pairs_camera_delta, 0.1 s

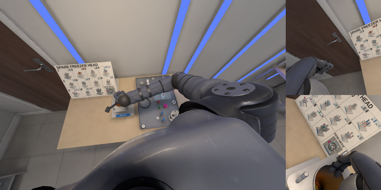R -172 50 722, 0 46 89, -59 -72 37, 42, tips 15 18 124, 24 75 125, 6 74 125, -10 42 56, -22 42 51. L -569 84 245, 0 46 89, 48 78 -41, 96, tips 15 12 123, 21 -106 124, 4 -106 125, -13 -107 122, -28 -104 102. Base. Head -29 62. Camera 793, 0 -46 -89

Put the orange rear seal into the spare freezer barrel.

R: position x=+0 y=-2 z=-2 rotation rx=-0.1 ry=+0.0 rz=+0.0 grip=+2 thumb thumb_x=+0 thumb_y=+0 thumb_z=+0 index index_x=+0 index_y=-1 index_z=+0 middle middle_x=+0 middle_y=+4 middle_z=+1 ring ring_x=+0 ring_y=+0 ring_z=+0 little little_x=+0 little_y=+0 little_z=+0 | L: position x=+0 y=+0 z=+0 | base forward=+0 left=+0 turn_left=+0.0
